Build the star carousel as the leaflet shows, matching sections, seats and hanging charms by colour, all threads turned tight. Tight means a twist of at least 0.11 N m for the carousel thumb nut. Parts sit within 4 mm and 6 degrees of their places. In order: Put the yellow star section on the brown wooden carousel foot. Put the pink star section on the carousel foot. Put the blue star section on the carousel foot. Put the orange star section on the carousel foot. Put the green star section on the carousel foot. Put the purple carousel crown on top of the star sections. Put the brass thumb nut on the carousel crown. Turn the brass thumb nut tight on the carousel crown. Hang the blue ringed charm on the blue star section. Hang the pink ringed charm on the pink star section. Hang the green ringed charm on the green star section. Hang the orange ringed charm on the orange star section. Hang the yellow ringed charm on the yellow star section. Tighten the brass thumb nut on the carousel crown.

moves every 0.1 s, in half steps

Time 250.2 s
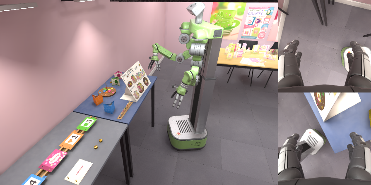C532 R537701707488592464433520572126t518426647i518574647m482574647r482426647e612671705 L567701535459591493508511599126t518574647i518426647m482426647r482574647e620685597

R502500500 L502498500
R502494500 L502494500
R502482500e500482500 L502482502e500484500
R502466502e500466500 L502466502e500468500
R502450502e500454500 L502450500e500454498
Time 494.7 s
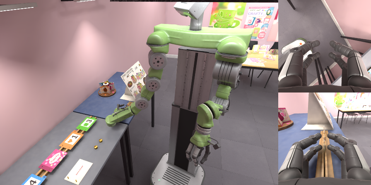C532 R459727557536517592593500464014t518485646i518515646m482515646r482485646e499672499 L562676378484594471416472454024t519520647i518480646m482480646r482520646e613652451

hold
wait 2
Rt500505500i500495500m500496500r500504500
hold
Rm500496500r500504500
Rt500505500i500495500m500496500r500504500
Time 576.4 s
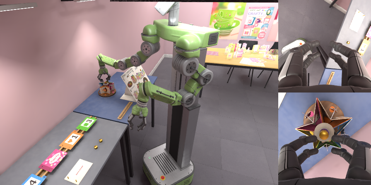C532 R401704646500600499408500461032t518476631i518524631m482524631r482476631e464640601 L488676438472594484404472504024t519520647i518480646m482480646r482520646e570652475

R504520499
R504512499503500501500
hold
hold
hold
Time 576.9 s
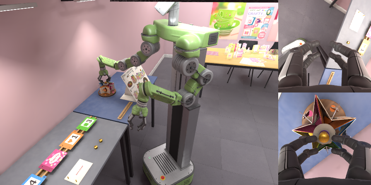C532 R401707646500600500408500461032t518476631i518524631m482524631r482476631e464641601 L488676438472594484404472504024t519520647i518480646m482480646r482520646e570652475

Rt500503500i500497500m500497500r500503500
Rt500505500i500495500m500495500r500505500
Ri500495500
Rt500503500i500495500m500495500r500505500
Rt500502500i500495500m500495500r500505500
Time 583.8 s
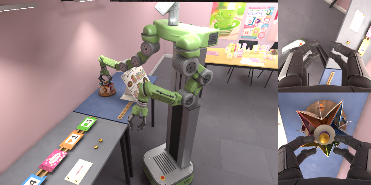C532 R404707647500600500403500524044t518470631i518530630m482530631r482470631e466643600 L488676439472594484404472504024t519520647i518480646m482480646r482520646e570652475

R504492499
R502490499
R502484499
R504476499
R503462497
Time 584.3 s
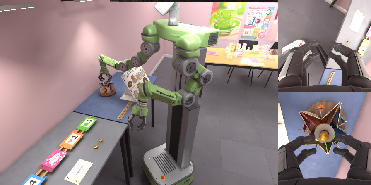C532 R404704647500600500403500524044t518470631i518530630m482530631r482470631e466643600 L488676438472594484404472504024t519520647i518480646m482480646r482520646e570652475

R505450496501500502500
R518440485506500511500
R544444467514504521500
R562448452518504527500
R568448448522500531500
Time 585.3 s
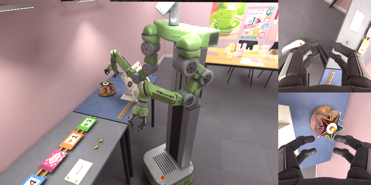C532 R423681633470593523408466520044t518470631i518530630m482530631r482470631e493664580 L488676438472594484404472504024t519520647i518480646m482480646r482520646e570652475

R501500502500500500500
hold
hold
hold
hold
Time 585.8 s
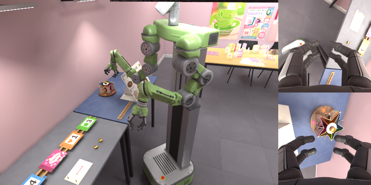C532 R422681633470593523408466520044t518470631i518530630m482530631r482470631e493664580 L488676438472594484404472504024t519520647i518480646m482480646r482520646e570652475

hold
hold
R502498499
hold
hold
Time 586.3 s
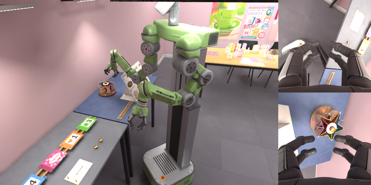C532 R422681633470593523408466520044t518470631i518530630m482530631r482470631e493664580 L488676439472594484404472504024t519520647i518480646m482480646r482520646e570652475

hold
hold
hold
hold
hold
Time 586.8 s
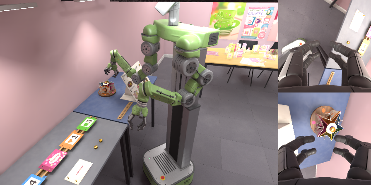C532 R422681633470593523408466520044t518470631i518530630m482530631r482470631e493664580 L488676438472594484404472504024t519520647i518480646m482480646r482520646e570652475

done
